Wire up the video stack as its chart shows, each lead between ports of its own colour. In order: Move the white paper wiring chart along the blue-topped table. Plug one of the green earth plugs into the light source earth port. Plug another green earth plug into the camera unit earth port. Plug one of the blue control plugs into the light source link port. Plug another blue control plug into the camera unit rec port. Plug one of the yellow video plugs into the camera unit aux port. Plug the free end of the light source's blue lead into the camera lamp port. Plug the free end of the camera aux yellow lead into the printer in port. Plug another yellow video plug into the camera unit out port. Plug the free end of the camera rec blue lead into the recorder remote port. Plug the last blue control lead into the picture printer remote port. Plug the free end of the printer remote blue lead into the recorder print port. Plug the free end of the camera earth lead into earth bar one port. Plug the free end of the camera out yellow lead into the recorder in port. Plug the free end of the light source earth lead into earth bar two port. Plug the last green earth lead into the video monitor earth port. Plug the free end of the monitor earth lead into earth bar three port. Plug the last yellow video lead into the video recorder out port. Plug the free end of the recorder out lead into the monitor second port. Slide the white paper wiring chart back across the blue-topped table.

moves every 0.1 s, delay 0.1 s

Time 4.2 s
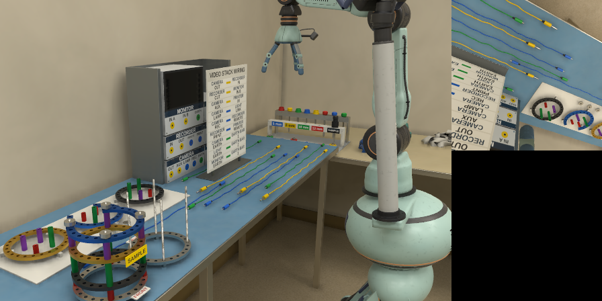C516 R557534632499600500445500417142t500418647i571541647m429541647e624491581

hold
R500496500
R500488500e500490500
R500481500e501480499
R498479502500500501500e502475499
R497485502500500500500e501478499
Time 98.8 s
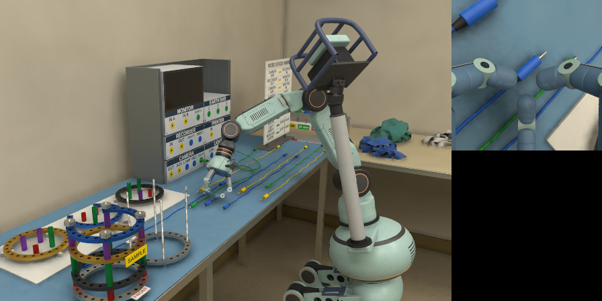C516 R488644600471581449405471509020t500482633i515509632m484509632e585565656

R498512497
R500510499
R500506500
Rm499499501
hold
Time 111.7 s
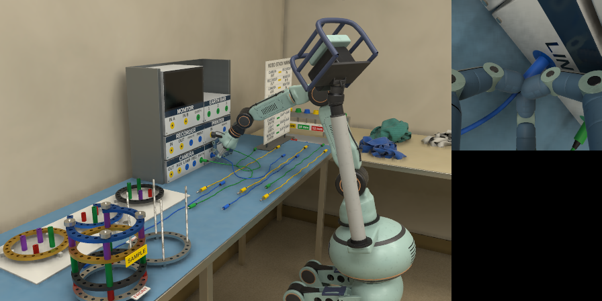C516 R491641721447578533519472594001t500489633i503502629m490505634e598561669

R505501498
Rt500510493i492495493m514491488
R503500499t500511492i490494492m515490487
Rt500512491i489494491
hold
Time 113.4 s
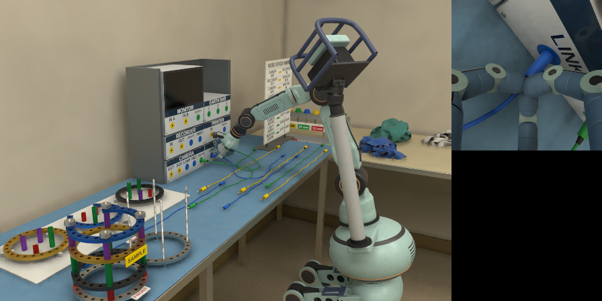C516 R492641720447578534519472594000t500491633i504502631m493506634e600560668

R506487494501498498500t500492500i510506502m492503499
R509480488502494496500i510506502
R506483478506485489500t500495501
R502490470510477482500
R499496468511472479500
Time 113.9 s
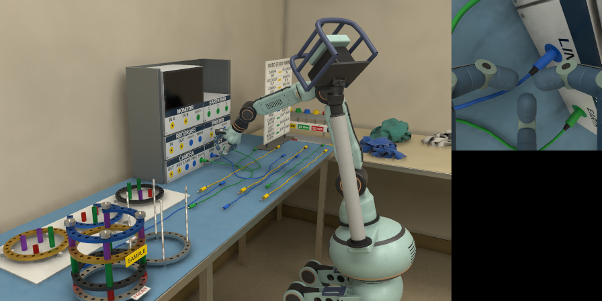C516 R495634713452582531500464593018t500483633i514508632m485509633e604558666

R498498468511470479500
R497498467510469479500
R497498467510469480500
R497499468509469480500
R498499467508468479500
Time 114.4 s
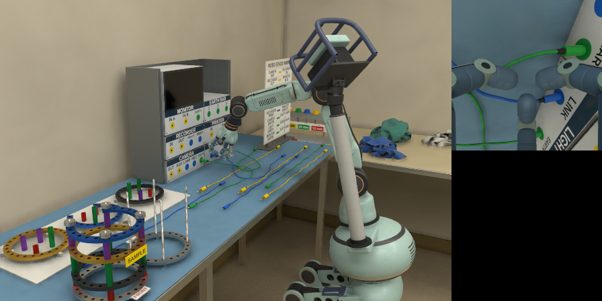C516 R495633694469591527436459565019t500482633i515509632m485509633e599560665

R497499467508469479500
R497499467507468479500
R497499467506468479500
R498499467506469479500
R498499466506469478500
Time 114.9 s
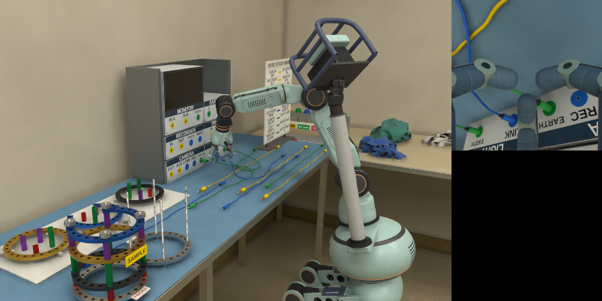C516 R494633676491595529401488509019t500482633i515509632m485509633e588564662

R497499465505469478500
R497499465504469477500
R497499465503470477500
R497500464502471476500
R498502464502472476500
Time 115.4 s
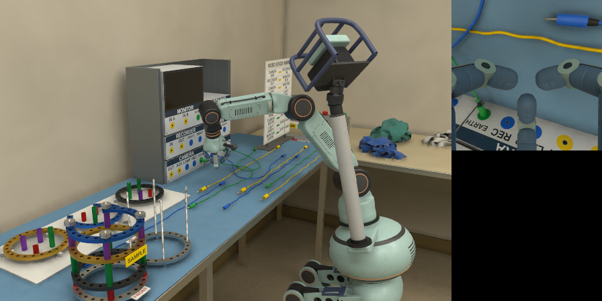C516 R494632657512592538417530454019t500482633i515509632m485509633e572573653

R498508465501473477500
R500515469500476478500
R502522482500485485500
R503523494499493493500
R502514500
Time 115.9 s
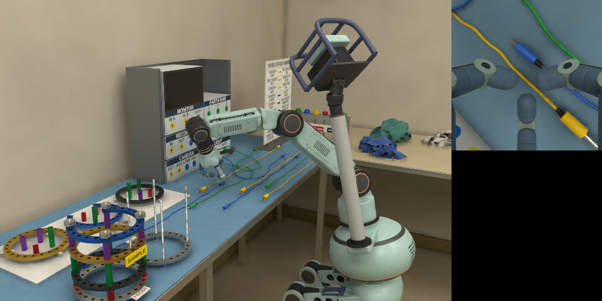C516 R494639642527584547457554428019t500482633i515509632m485509633e560586641

R500505501
R500501500500500500500
hold
R501501501
R504506507
R507510511
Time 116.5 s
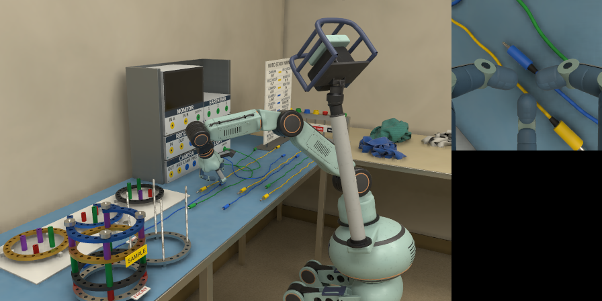C516 R495641643527584547459554427019t500482633i515509632m485509633e560586641

R507512511
R505513507
R503512504
R501510501
hold
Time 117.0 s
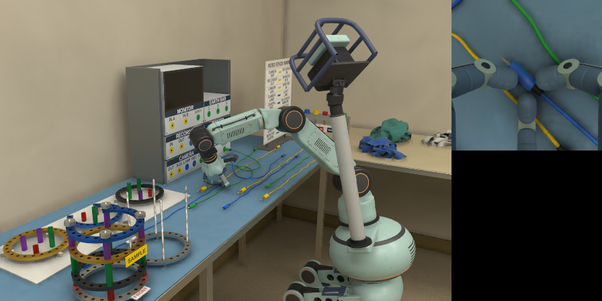C516 R498648647527584547458554427019t500482633i515509632m485509633e562583644

hold
Rt500502500i500501501m500501501
Rt500506500i496499501m504499501
hold
Rt500505499i495499500
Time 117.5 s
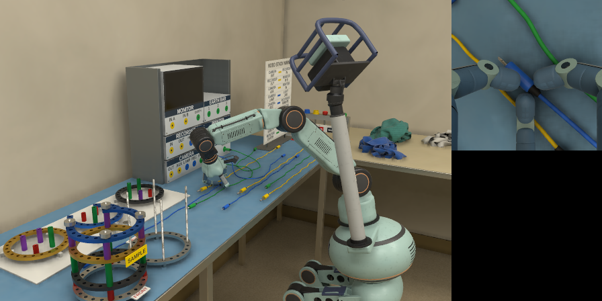C516 R497648647526584547458554427015t500486633i514507633m485507633e562583644

Rt500502500i495499500m501501500
Rt500499500i495498500m501501499
Ri495498500
Ri495498500
Rt500502499i497499498m503500499
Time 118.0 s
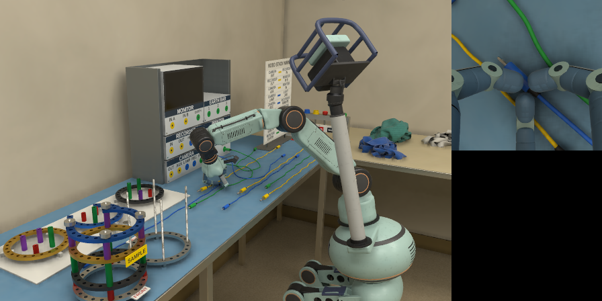C516 R497648647526584547458554427010t500487632i509504633m485507632e562583644

Rt500504498i496498496m506498497
hold
hold
R501502501
R501501501
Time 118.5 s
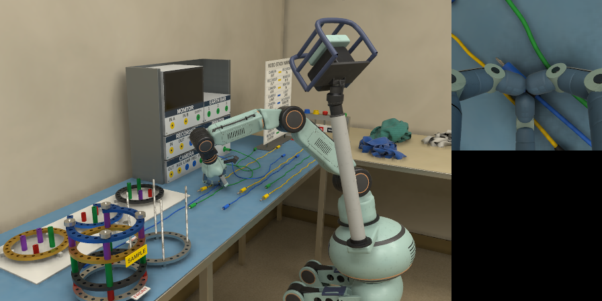C516 R497648647526584547458554427006t500490631i507503631m486506632e562583644

R501500501i497499498
R501499501t500502499i496499497m506498497
R501499501i495498497m507498497
R501496501t500503499i494498496m507497496
R500492500t500501500i495499497m506498497
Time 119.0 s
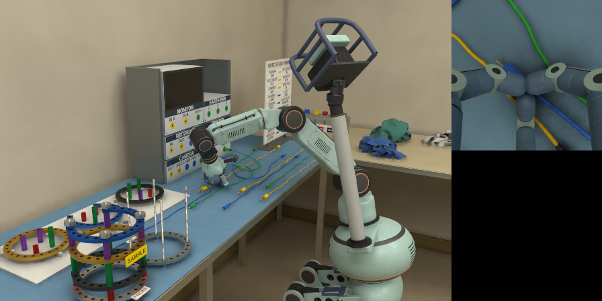C516 R498648647527584547458554427005t500491630i507502631m487506632e562583644

R500485500t500502499i495498497m506497497
R500478500t500503499i495497496
R500481500t500502502i498499502m501500503
R500492500m501500503
Rt500503502m502499502
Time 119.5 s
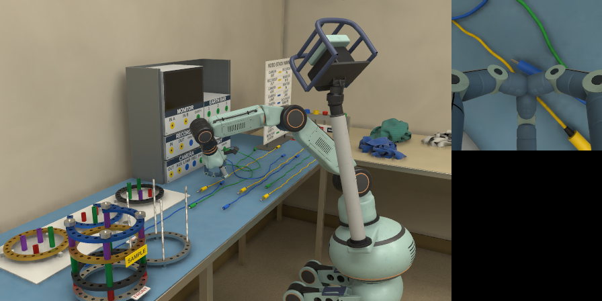C516 R498639647527584547458554427000t500493632i506504633m492505632e563582644

Rm504498500
R500500500t500501499i498498498m503498499
Rt500503497i494496496m504498497
Rt500504497
R499502498t500503498i495497497m503498498
R497505495t500498499i501500498m499501499
R495507492t500492499i507504498m494503499
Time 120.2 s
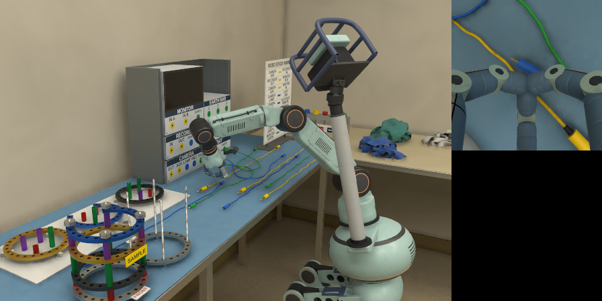C516 R497640646527584547458554427000t500493633i506504634m493504633e563582644

R494505490t500490500i509505499m492505500
R495503491t500492500
hold
R499500499i502501500
hold
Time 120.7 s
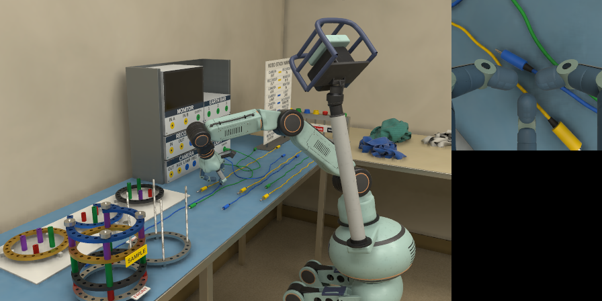C516 R495642643527584547458554427019t500482633i515509633m485509633e560586641

hold
hold
R504502509499494501500t500498500i502501500m498501500
R508503518497488501500
R511503522496486501500
R509505520497486501500
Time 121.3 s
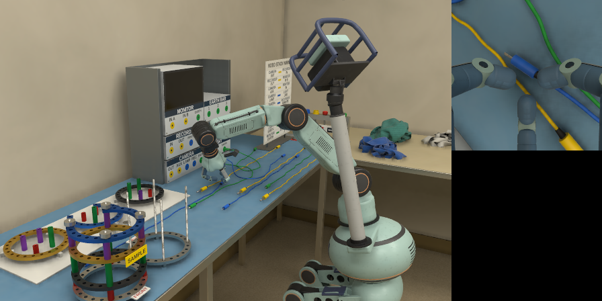C516 R497643648521585548467552421023t500481632i517510633m483510633e564581644

R505508512499492501500
R502512504
R500513500
R500511500
R500505500
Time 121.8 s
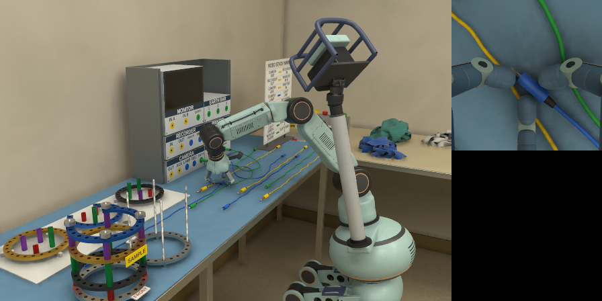C516 R499648652515586548474551418024t500480632i517510633m483510633e570575649

hold
hold
Rt500505500i496498500m504499500
hold
Rt500505500i496498500
R501503501t500503500i496499500m505499500
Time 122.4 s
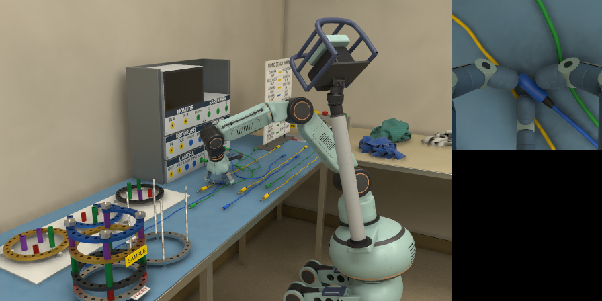C516 R499648652515587548474550417019t500484632i515508633m483508633e570575649

Rt500500499i498500499m503500499
R501502501500500499500t500502498i495498497m506498497
Rt500503498i495498497m506498497
Ri495498498
Rt500502499i495498497m506498497
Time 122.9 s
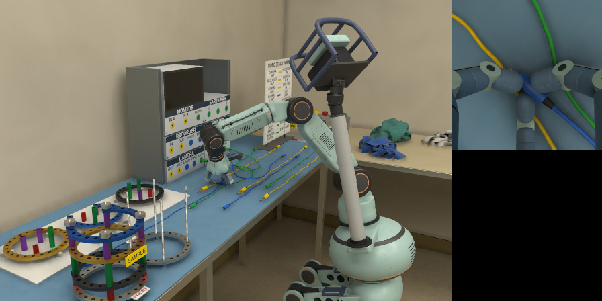C516 R499649652515587548474550417012t500487631i512506631m486507631e570575649

Rt500502499m507498497
R501502501500500500500t500502499i494497496m508497496
Rt500503499i493497496
R501501501i492497495m509497495
R500500501t500503500i491497495m510496494
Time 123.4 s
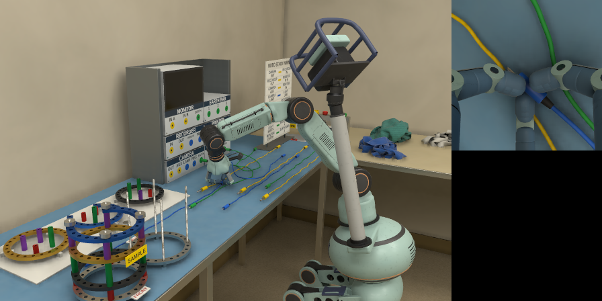C516 R499649652514587548474550417009t500490629i511505631m486506632e570575649

Rm511496493
R500499501t500503499i490497494m512495492
R500497500t500502500i491497495m511495493
R500494500t500500501i492499496m509496495
R500489500t500499502i493500497m507497496
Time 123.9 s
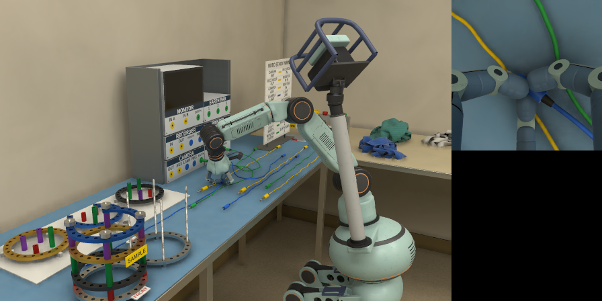C516 R499648652515587548474550417006t500493628i511503631m487507632e570575649

R500483500t500498503i495501498m506497497
R500484500i496502498m505498497
Rt500497502i497502499m504499498
Rm503499498
Ri498501499
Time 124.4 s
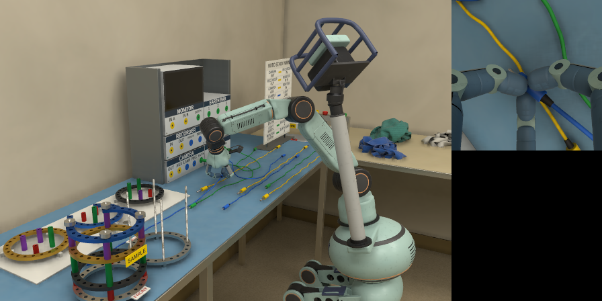C516 R499641652515587548474550417008t500491631i511504632m487507633e571574649

Rt500499501i498501499
Rt500499501m502500499
R497495503
R492487509500499500500i498501500
R484487517500498500500
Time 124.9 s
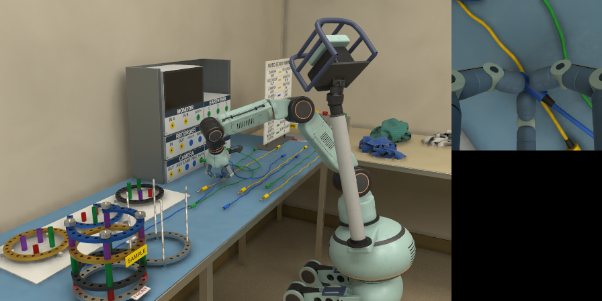C516 R498641653515587548474550417010t500489632i512505633m487507633e571574649

R476495526500498499500
R473504529500497499500
R474510528500497500500
R481514521501497501500
R489518512
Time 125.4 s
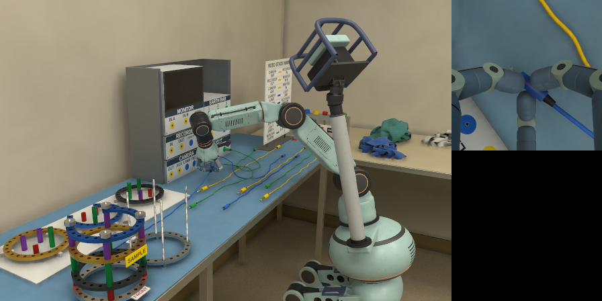C516 R486640666514587548478550416010t500489632i512506633m487507633e563582651

R495519505
R499517502
R500512501
hold
R500502499t500499501
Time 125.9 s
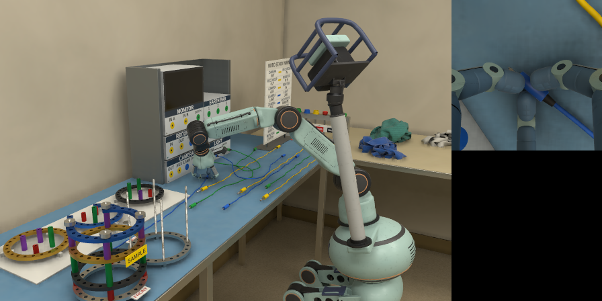C516 R483648669513586549479551416010t500489632i512506633m487507633e560584652

hold
Rm501500499
Ri499500499
Rt500501500i500501500m500501500
Rt500498500i502501500m498501500
Rt500495500i504502500m496502500
Rt500492501i507504500m494504500
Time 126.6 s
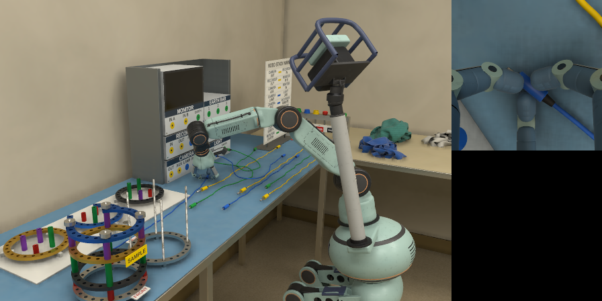C516 R483648669512586549479550416012t500487631i513506633m486507633e560584652

Rt500491501i505504500m496503500
Rt500496501m496503501
Ri502503500m498503501
R500500500m498503501
R500499500
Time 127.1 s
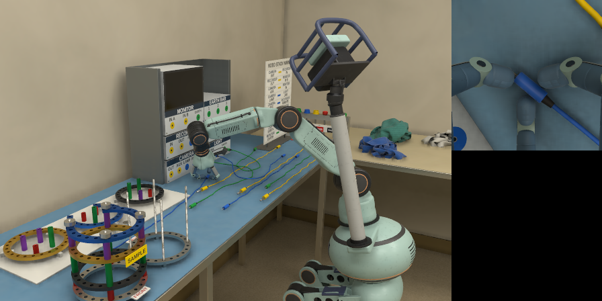C516 R483648669512586549479550416025t500479633i518509632m483509632e560584652

R500494500i501502500
R500487500i500501500
R498484494501500500500i499499500m500499500
R496488485505500499500m501499500
R495494480507499498500
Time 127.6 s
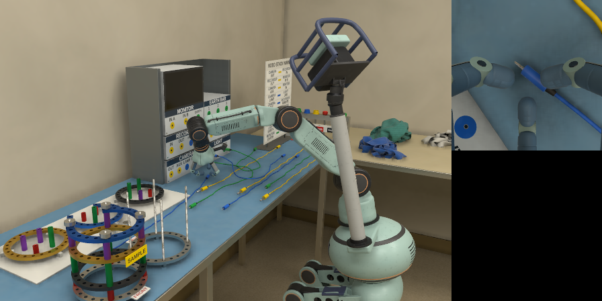C516 R483643667512586550479551417027t500479633i518511632m481511633e561584652

R495496481507500498500
R496497487505500499500
R498499494
hold
hold
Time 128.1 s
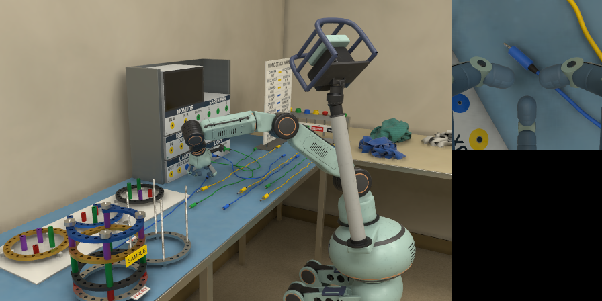C516 R481641660514581557481559422025t500479633i518510632m482511633e556589645

hold
Rt500501499i498499499m502499499
Rt500504498i495497497m505497497
Rt500501499i498499499m502499499
Rt500504499i495497498m505497498
Rt500500501i500500501m500499500
Rt500503499i496498498m504497498
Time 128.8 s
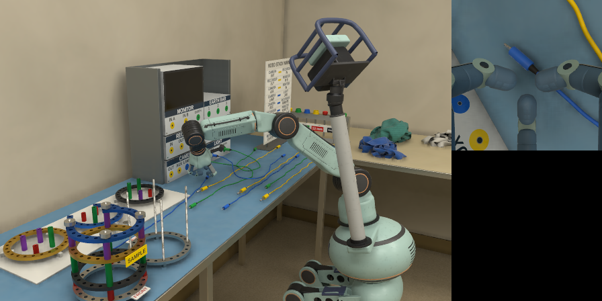C516 R481641660514581557481559421018t500482631i514508631m486509631e557589645

Rt500499501i502501502m498501502
hold
Ri503502502
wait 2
R502505506500499500500
R504510513500498500500
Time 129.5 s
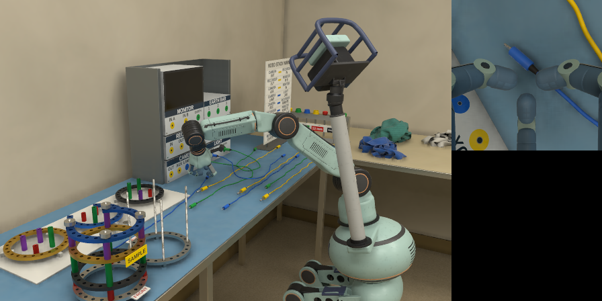C516 R481641660514581557481559421019t500482632i515509632m485508632e557589645

R504512513500498500500
R503512509
R501511505
R500510501
hold
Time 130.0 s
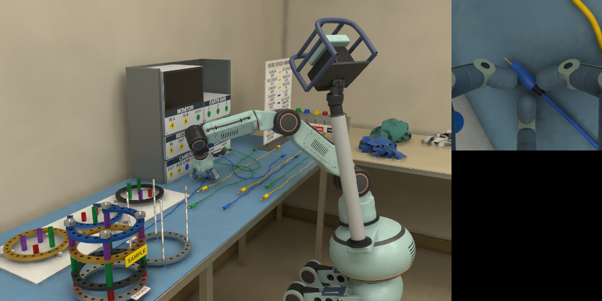C516 R482647666513581558483559421019t500482632i515509632m485508632e559586648

R501503500
Rm500503501
Ri501502501
R500503500t500505500i497499501m504500501
hold
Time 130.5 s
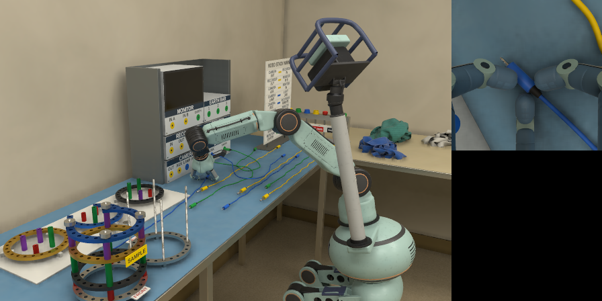C516 R483648666512581557483559421019t500482632i515508632m484507632e559586648

Rt500505500i496499500m505499500
Rt500504500i495498500m505499500
Rt500504500i495498500m505499500
Rt500499500i495498500m501501500
Rt500500499i498499498m504500498
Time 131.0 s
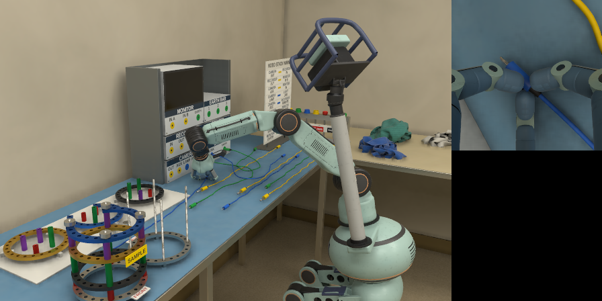C516 R482648666512581557483559421009t500488633i511506634m487505634e559586648

Rt500503498i495498495m506498495
hold
R501501501i496499497m506499497
hold
R500500501
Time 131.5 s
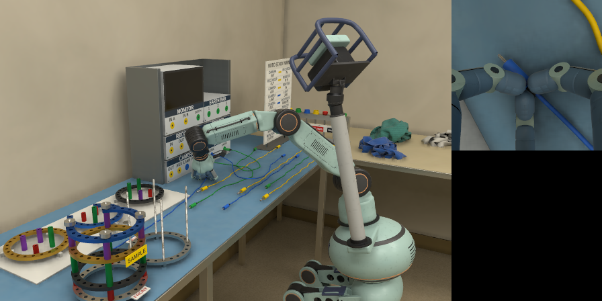C516 R483648666512581558483559421006t500490630i509505631m488505632e559586648

R500499500i496498498m506498497
R500498500i495497497m507498496
R500497500t500501500i494497496m507497495
R500494500t500502499i492497495m508497495
R500489500
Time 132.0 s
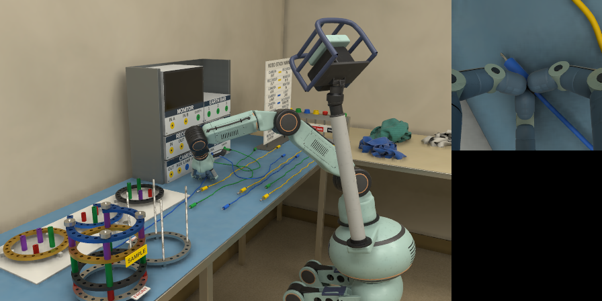C516 R483647666513581558483559421005t500491631i510504632m489504632e559586648

R500482500
R500477500t500503499m508498495
R500485500i493497495
R500495500
Ri492497495m508497495
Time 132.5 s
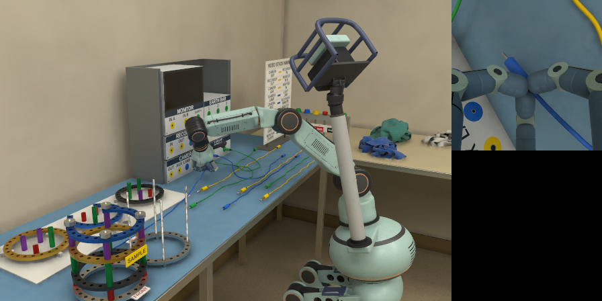C516 R483639666513581557483559421002t500493630i509504632m490504632e559585648

hold
Rt500503499
R502500500t500504498i490496493m510496493
R514495496502502499500t500507496i487493489m514494489
R530488491504505498500i486493489m514493489
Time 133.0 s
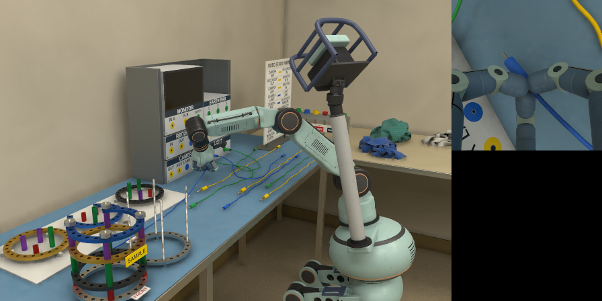C516 R484639666513580558483559421002t500493630i509504632m491504632e560585648

R544482487507506497500
R553479486509507496500
R557479487510506496500t500507496m515493488
R558481491511504497500i485493488
R559484499510502496500
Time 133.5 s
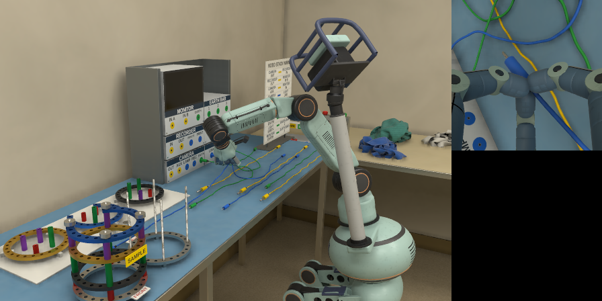C516 R510629659523570568479572434001t500494630i509504633m491504633e573573648

R558488507507499495500
R555493515504497495500
R554495521503496495500
R553497524501496496500
R552497524500496498500
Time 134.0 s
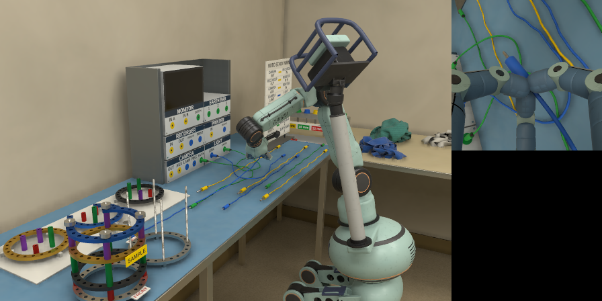C516 R541624667524560576487580441001t500494630i509504633m491504633e596560657

R553497525499496500500
R551497524498496502500
R543498523496495505500
R528500520493492507500
R490504512491485507500
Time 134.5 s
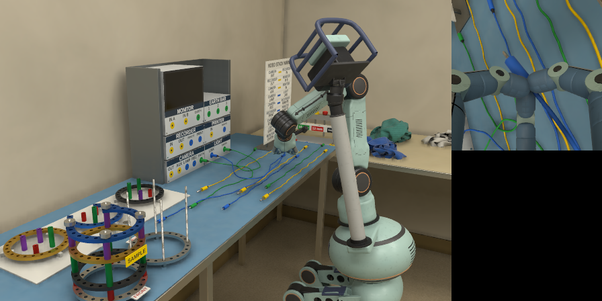C516 R566623680513565575489576436001t500494629i509504633m491504633e627556672

R453508504491478506500
R436510500494475504500
R433510500497473503500
R433510500499471502500
R434510500500470502500
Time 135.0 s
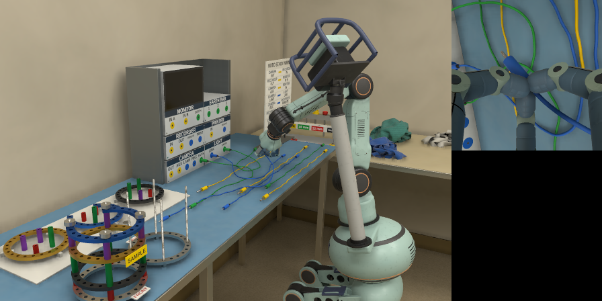C516 R538628682477572565514568428001t500494629i509504633m491504633e631556671

R433511500502470502500
R432511501504470501500
R433512501505470501500
R436512502506472501500
R441514505505477502500
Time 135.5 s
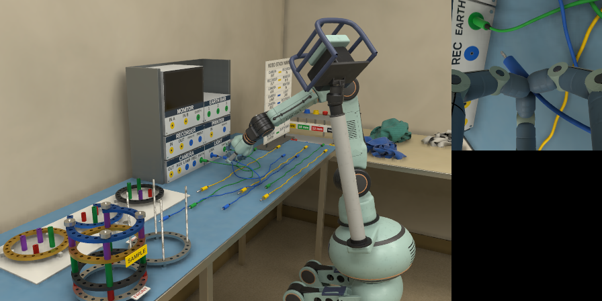C516 R501633682445569548548573450001t500494629i509504633m491504633e616555665

R447518509504482502500
R460517511503489501500
R472515511501495501500
R486509507
hold
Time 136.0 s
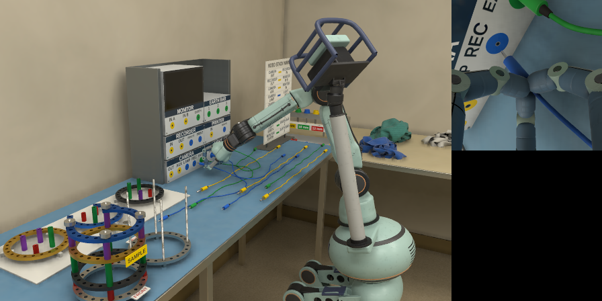C516 R479641686435566538556575466001t500494629i509504633m491504633e598560664

hold
hold
R498499502500499499500
R497497504499499498500
R497497503
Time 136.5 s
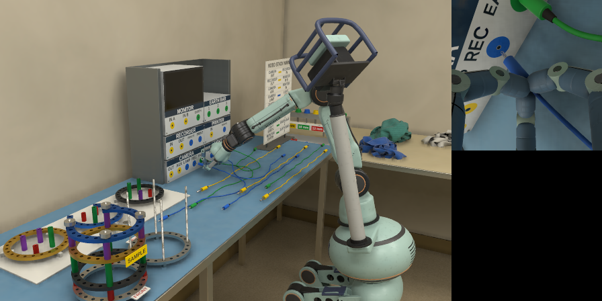C516 R478641687435566537557575466001t500494629i509504633m491504633e597560664

R497500501499500499500
R495503500
R494504500
R496502501
R498499502
